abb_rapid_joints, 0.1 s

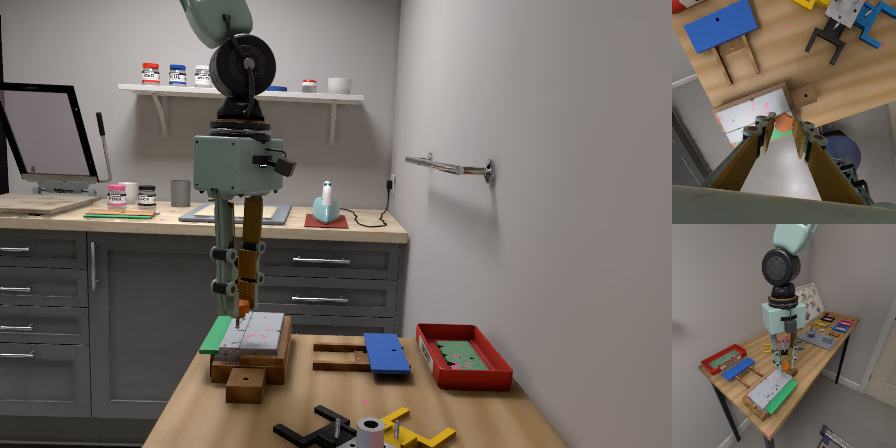R joints -19 43 111 0 26 -133, 716 232 128, 0 0 -100, -47 -88 0, 35. Torso joints 243. Base. Camera 834 -568 368, 3 99 -15, 100 -3 4
MoveAbsJ [-18.7,42.8,110.8,-0.1,26.3,-133.4], vmax, fine, tool0;
g_MoveTo 35.1;
Set_torso [243.2];
Set_base [0.0,0.0,0.0];

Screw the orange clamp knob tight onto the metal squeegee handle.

MoveAbsJ [-20.1,42.7,110.8,-0.1,26.4,-141.5], vmax, fine, tool0;
g_MoveTo 25.5;
Set_base [-0.1,0.0,0.0];
